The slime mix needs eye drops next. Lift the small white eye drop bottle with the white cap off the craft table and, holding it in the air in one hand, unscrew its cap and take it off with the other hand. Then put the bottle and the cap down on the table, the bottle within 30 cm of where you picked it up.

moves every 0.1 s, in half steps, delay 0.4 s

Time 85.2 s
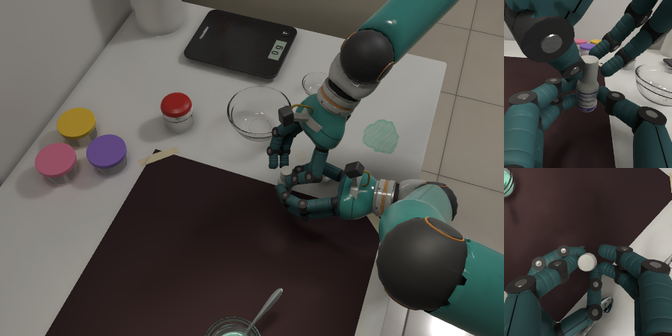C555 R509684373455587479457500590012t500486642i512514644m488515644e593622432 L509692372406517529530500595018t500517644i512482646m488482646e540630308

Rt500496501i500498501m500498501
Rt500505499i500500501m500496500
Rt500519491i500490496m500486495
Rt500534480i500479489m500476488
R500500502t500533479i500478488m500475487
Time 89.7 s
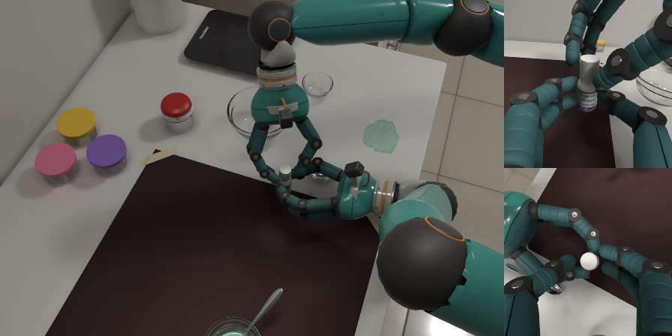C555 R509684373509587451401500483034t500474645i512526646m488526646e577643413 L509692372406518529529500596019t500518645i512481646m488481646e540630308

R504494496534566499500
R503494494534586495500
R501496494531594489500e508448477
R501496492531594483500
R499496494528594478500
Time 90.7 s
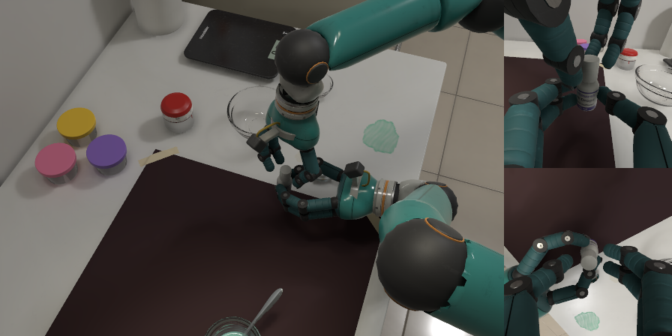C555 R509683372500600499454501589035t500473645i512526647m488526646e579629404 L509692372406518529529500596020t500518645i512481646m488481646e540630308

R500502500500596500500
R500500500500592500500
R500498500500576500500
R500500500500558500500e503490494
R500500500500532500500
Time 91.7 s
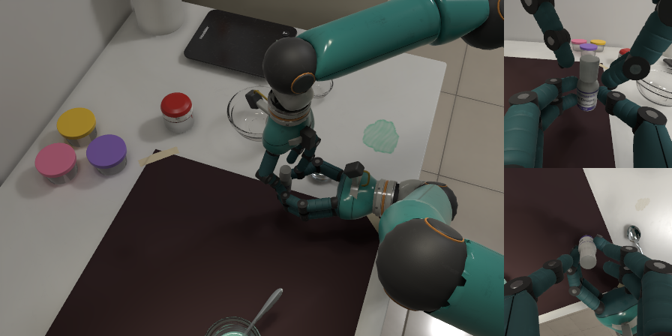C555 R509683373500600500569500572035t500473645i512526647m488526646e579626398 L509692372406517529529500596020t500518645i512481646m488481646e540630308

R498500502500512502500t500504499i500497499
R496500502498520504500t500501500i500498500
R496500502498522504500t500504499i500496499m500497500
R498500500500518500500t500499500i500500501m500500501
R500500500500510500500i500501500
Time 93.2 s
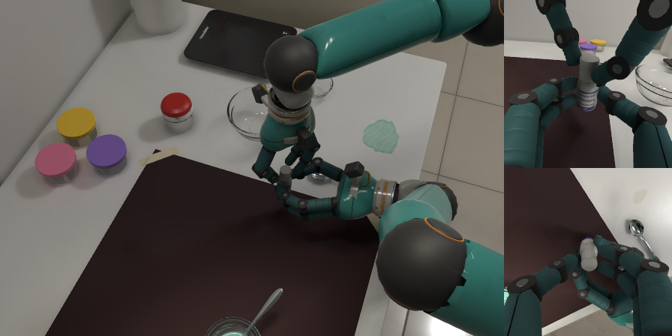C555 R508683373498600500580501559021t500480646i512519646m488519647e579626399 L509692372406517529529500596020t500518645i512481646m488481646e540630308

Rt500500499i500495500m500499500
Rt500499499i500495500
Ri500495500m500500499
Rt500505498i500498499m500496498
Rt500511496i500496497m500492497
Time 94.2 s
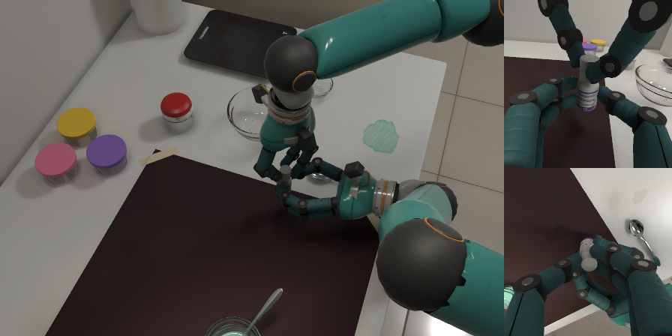C555 R508683373498600500580501559009t500486645i512510646m488513646e579626399 L509692372406517529529500596020t500518645i512481646m488481646e540630308

R502500500502402500500t500511496e498504504
R500500500502394502500m500489496
R500498500502392502500t500512495i500492497
R500500500502392500500t500514494i500491497m500488495
R500500502502392500500t500515494m500487495e498502502
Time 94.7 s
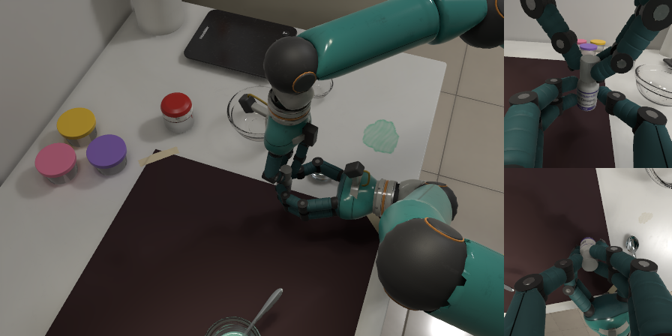C555 R508683373499600500527500596008t500486645i512510646m488513647e579627400 L509692372406517529530500596019t500518645i512482646m488481646e540630308

R500500502502392500500
R500498502502392500500
R500500502502392500500
R500500502502392500500e500506504
R500500502502392500500
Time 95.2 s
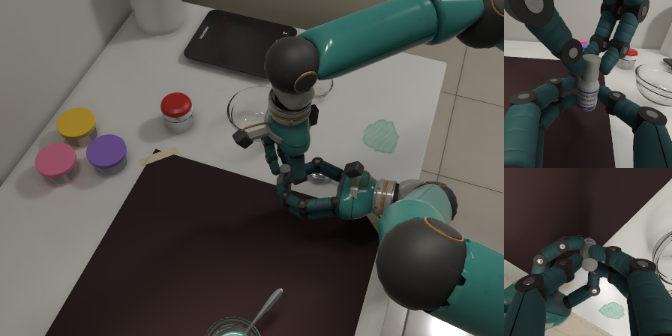C555 R509682373498600500433499575007t500487645i512509646m488513647e579628401 L509692372406517529529500596020t500518645i512482646m488481646e540630308

R500498502502392502500
R500500502502392502500e499502506
R500500502502392500500
R498500500502392500500
R498500500502392500500e498506498
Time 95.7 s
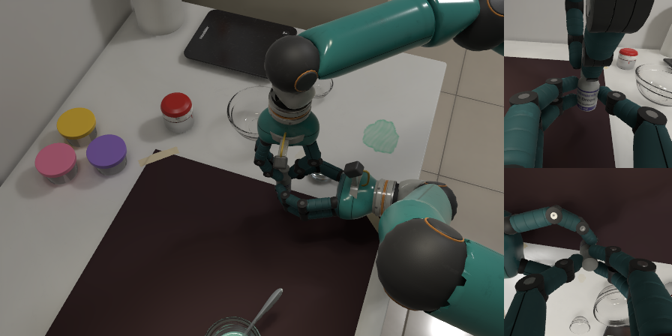C555 R509682373498600500401498484007t500487645i512509646m488513647e578631403 L509692372406518529529500596020t500518645i512482646m488481646e540630308

R500500500502392500500
R500500500502392500500
R500500500502390500500e500504500
R498498498502392502500
R500498498502392502500 Lt500488496i500511496
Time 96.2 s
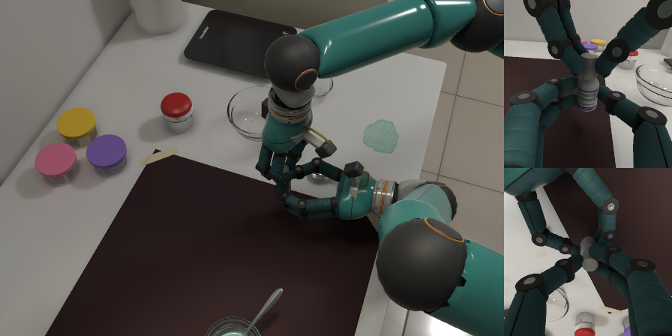C555 R509682373499600500451499413007t500487645i512509646m488513647e578632403 L509692372406518529529500596020t500518645i512481647m488481646e540630308

R500498500502392500500
R498498500502392500500e499500494
R500498498502390500500m500486494
R500496498502390502500
R500496498502392502500
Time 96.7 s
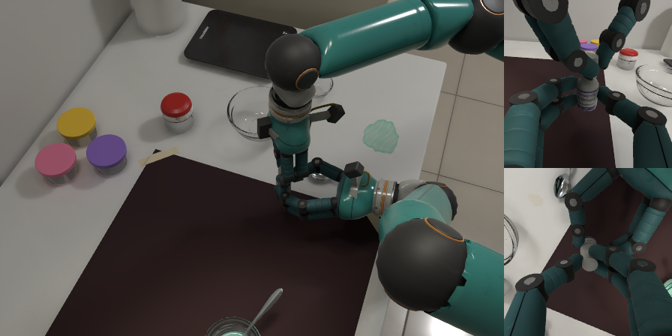C555 R508682373498600500548501412007t500487645i512509646m488513647e577634404 L509692372406518529529500596020t500518645i512481647m488481646e540630308

R500496498502392500500e502498496
R500496498502400500500
R500496498502436500500
hold
hold
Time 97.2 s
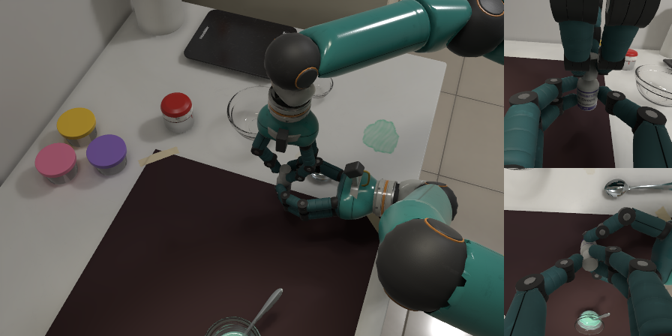C555 R508682373499600500600501503007t500487645i512509646m488513647e577635403 L509692372406518529529500596020t500518645i512482646m488481646e540630308

hold
R500494500t500512495i500494498m500487495 L500502500t500489496i500509497m500509497
R500488500t500511495i500495498m500488495 L500506500t500490496i500508497m500508497
R502480500t500510496m500489496 L500512500
R502478500t500509496i500496498 L498514496t500491497i500507498m500507498
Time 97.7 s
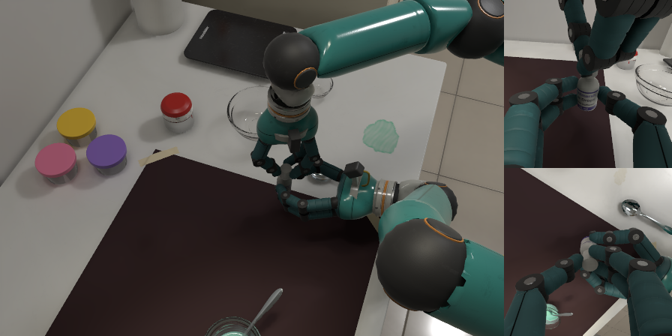C555 R508681373499600500598501522007t500487645i512509646m488513647e577635402 L509692372406518529530500596020t500518645i512482646m488481646e540630308

R502488504500504500500m500490496 L487512485t500492497
R505508508500510498500 L473508470500498500500e492498475
R505540510500510498500t500508497i500496499 L460508455e491496463
R503566508500508498500 L453512448500498498500i500506498m500506498e490494455
R502574506500508500500 L453518446500496498500e493492460
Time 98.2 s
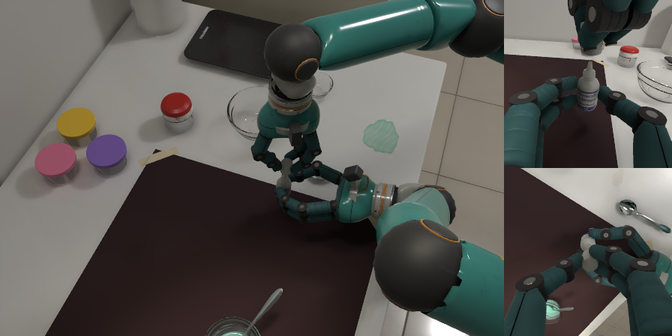C555 R509677373499600500598501519008t500486645i512509646m488513647e577633402 L508695370406517529529500596020t500519645i512482646m488481646e539632307

R502570504500506500500 L458520453500494498500e501486484
R500564504500504500500 L467524463500494498500e504488502
R500556502 L476528472500496498500e503498510
R500548500500502500500i500497498 L484530481500496498500e499510510
R500542500 L491530489500496498500e497518510
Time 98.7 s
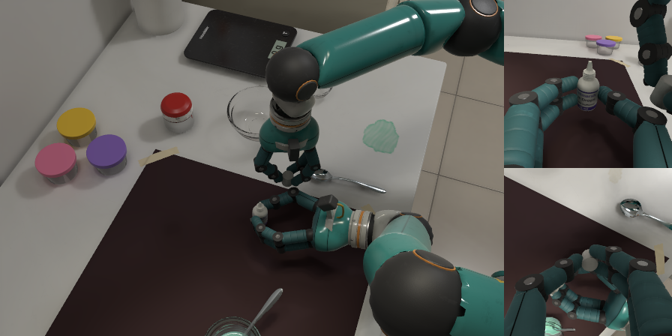C555 R510693375500600500599500513008t500486646i512510646m488513647e577640408 L497699358405519526526500597020t500519645i512482646m488481646e537630299

R500536500 L496526494500496498500e499514514
R500530500 L498518498e501506514
R500520500 L500508500
R500514500
hold
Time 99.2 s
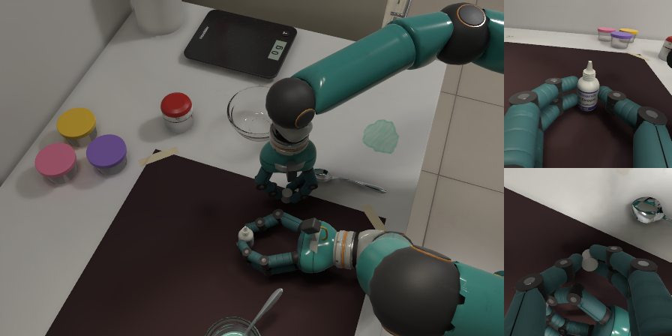C555 R510705375500600500599500511008t500486646i512510646m488513647e576646410 L493706353405520522523499597020t500519645i512482646m488481646e537632301

R500504500
R500504500
hold
Rt500506497i500498499m500493497 Lt500494498i500505498m500505498
Rt500502499i500499500m500497499 Lt500498500i500502500m500502500
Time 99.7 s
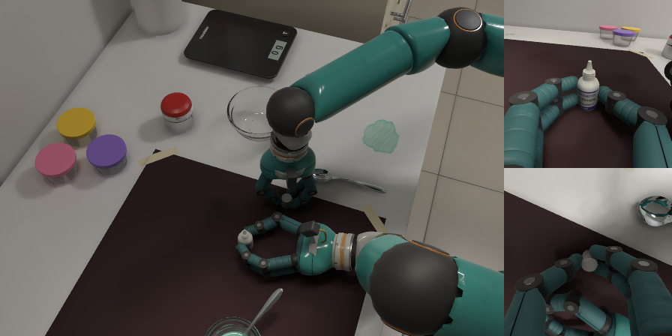C555 R510708375499600500599500511008t500486646i512510646m488513647e576648411 L493707353404520522522499597020t500519645i512481646m488481646e537633302

Rt500499500i500501500m500501500 Lt500501500i500499500m500499500
Rt500498500i500502500m500502500 Lt500502500i500498500m500498500
Rt500497500i500504500m500503500 Lt500503500i500497500m500497500
Rt500496500i500505500m500504500 Lt500504500i500496500m500496500
Rt500491500i500513500m500511500 Lt500510500i500491500m500491500
Ri500511501m500508500
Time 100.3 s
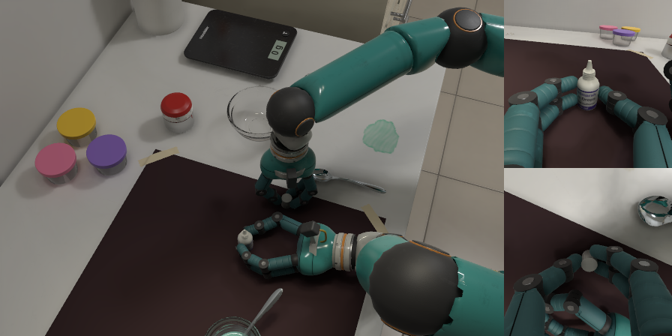C555 R510708375500600500599500511011t500484646i512511646m488514647e576648411 L493707353405520522522499597023t500520646i512480647m488480646e537633302

Ri500508501 Lm500493500
hold
R500498500i500501500 L502500500
R500488500 L512498497m500500501
R502474502 L526494494m500501500
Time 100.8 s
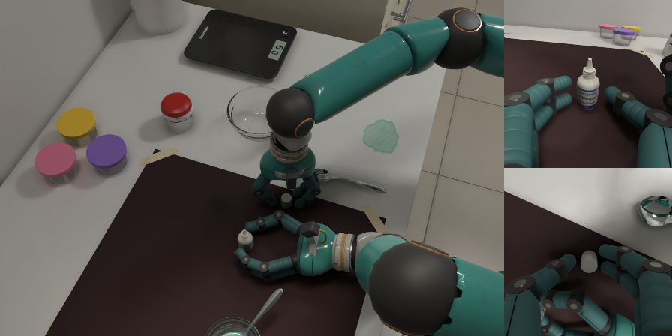C555 R510709375500600500599500511031t500475646i512523646m488524647e576648411 L493707353405520522522499597042t500530646i512471647m488471646e537633302

R504458504 L541488490m500501500
R506444503 L553482487
R512436505e509460509 L559470487e511478507
R519432510 L559458487
R525432514 L551446488
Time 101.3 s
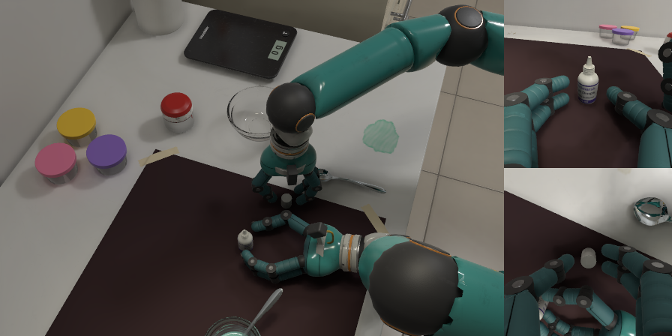C555 R510702376500600500599500511032t500475646i512524647m488524647e576645411 L500706352405520522523499597044t500531646i512470647m488470647e538632302

R529436516 L541440488
R527450514 L528446494
R521464510 L516460497
R511484507 L506480498
L502494500
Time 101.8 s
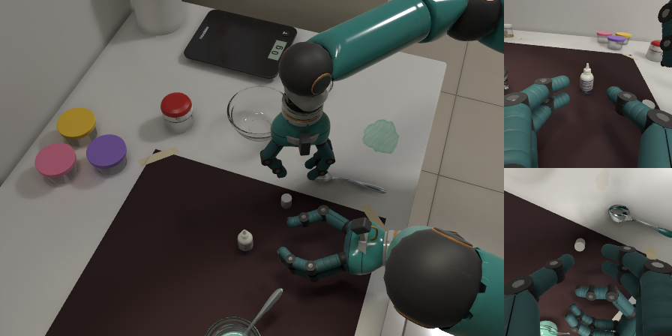C555 R515686378499600500599501511032t500475646i512524647m488524647e580635416 L512694349405520522523499597044t500531646i512470647m488470647e541622301

R500500500
hold
hold
hold
hold
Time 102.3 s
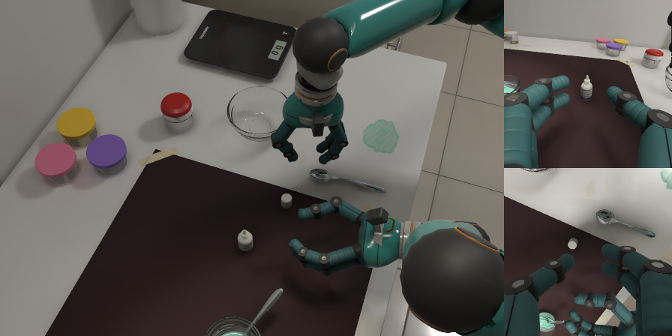C555 R518681380500600500599500511032t500475646i512524647m488524647e582633419 L515689348405520522523499597044t500531646i512470647m488470647e542618299

hold
hold
hold
hold
hold
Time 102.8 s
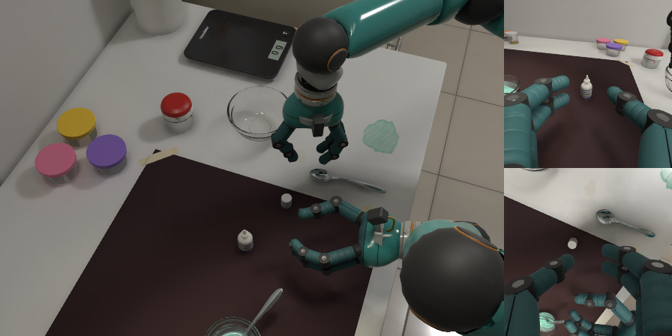C555 R518681380500600500599500511032t500475646i512524647m488524647e582633419 L515689348405520522522499597044t500531646i512470647m488470647e542618299

hold
hold
hold
hold
hold
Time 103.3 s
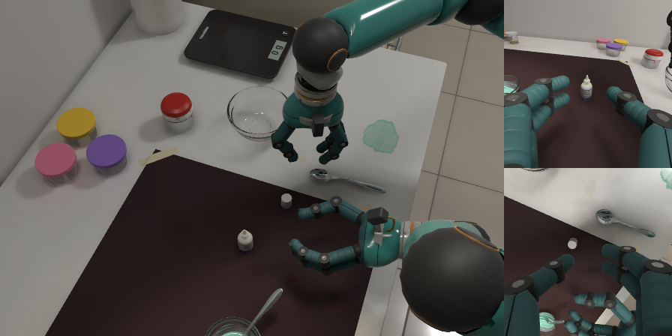C555 R518681380500600500599500511032t500475646i512524647m488524647e582633419 L515689348405520522522499597044t500531646i512470647m488470647e542618299

done
